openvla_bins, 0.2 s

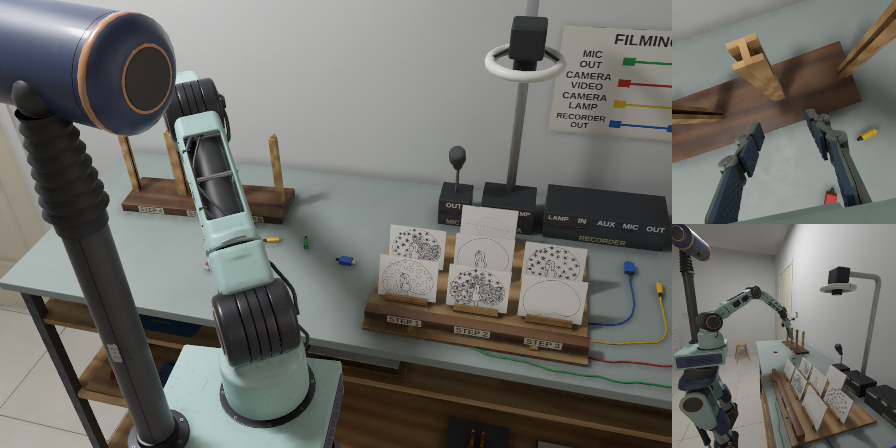R -291 -119 1630, 15 53 84, 96 12 -25, 60. Base. Camera 1021, -5 -79 -61

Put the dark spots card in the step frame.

128 128 128 128 128 128 111 135 125 128
